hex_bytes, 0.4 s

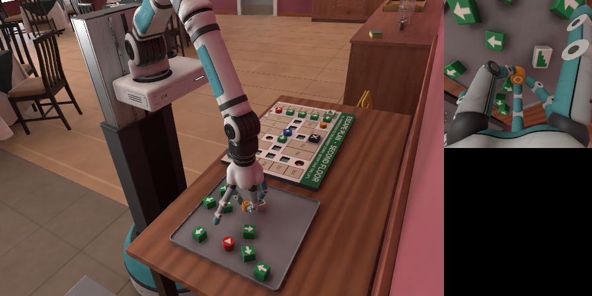R 16 624 652, 0 100 0, 85 0 -52, 23, tips 0 -19 146, 106 -35 135, 12 16 146, -12 16 147, -107 -35 134. Base. Camera 689, -5 55 83, 100 9 0

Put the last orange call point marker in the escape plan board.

86F7DE7D9800800800F2F8008327EA7AC81B83C7EF7D47EE81F7DE7E385D81E841800800800
